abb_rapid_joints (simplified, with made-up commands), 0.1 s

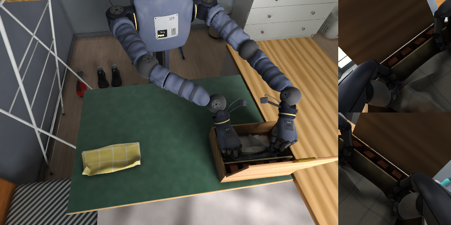R joints 84 -7 -96 39 -133 47 -110, 775 73 65, 26 12 -96, 97 -3 25, 0, tips 16 44 122, 24 56 125, 7 55 124, -10 43 56, -22 41 51. L joints 72 22 -48 34 80 -47 -27, 805 237 65, 19 -22 -96, -89 36 -26, 0, tips 16 -44 122, 24 -56 125, 6 -54 123, -10 -43 56, -22 -42 51. Torso joints 579. Base. Camera 997 -274 799, -55 18 -82, 31 95 0
T_ROB_R: MoveAbsJ [84.3,-6.6,-95.9,38.6,-133.4,46.7,-110.3], v10, fine, tool0;
T_ROB_R: g_MoveTo 0.0;
T_ROB_R: Set_thumb [16.2,43.9,122.2];
T_ROB_R: Set_index [24.0,55.7,124.5];
T_ROB_R: Set_middle [6.5,54.8,123.7];
T_ROB_R: Set_ring [-10.1,42.8,56.3];
T_ROB_R: Set_little [-22.0,41.4,51.4];
T_ROB_L: MoveAbsJ [71.8,22.2,-48.1,33.8,79.8,-47.5,-27.0], v10, fine, tool0;
T_ROB_L: g_MoveTo 0.0;
T_ROB_L: Set_thumb [16.3,-44.2,121.9];
T_ROB_L: Set_index [23.7,-56.2,124.7];
T_ROB_L: Set_middle [6.4,-54.0,123.5];
T_ROB_L: Set_ring [-10.1,-42.7,56.3];
T_ROB_L: Set_little [-21.8,-41.6,51.2];
Set_torso [578.8];
Set_base [0.0,0.0,0.0];

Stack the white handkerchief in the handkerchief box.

T_ROB_R: MoveAbsJ [84.4,-6.4,-95.9,39.1,-133.5,47.0,-110.0], v20, fine, tool0;
T_ROB_R: g_MoveTo 10.2;
T_ROB_R: Set_thumb [15.2,30.9,124.2];
T_ROB_R: Set_index [24.0,62.7,125.6];
T_ROB_R: Set_middle [6.5,62.8,125.7];
T_ROB_R: Set_ring [-10.1,41.8,62.3];
T_ROB_R: Set_little [-22.0,40.4,56.4];
T_ROB_L: MoveAbsJ [71.8,22.3,-48.1,34.0,79.8,-47.5,-26.8], v10, fine, tool0;
T_ROB_L: g_MoveTo 10.3;
T_ROB_L: Set_thumb [15.3,-31.2,124.8];
T_ROB_L: Set_index [23.7,-63.2,125.7];
T_ROB_L: Set_middle [6.4,-63.0,125.5];
T_ROB_L: Set_ring [-10.1,-40.7,64.3];
T_ROB_L: Set_little [-20.8,-39.6,58.2];
